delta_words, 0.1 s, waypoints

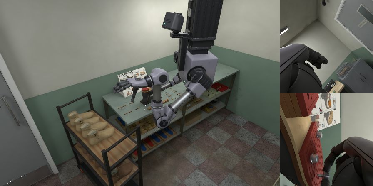R 177 1027 1761, 60 64 48, -45 -22 86, 4, tips 16 32 109, 22 56 110, 5 44 68, -12 41 60, -27 39 54. L -103 499 767, -61 75 -25, 76 64 7, 96, tips 15 12 123, 26 -105 124, 5 -106 125, -16 -106 122, -40 -102 103. Base. Camera 1232, -2 54 84, 100 3 0

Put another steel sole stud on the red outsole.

R right 2 down 3 away 2 tipaway 0 close 4t501503499i500497498m500500498r500500500l500500500 L right 0 tipaway 0 B500500500
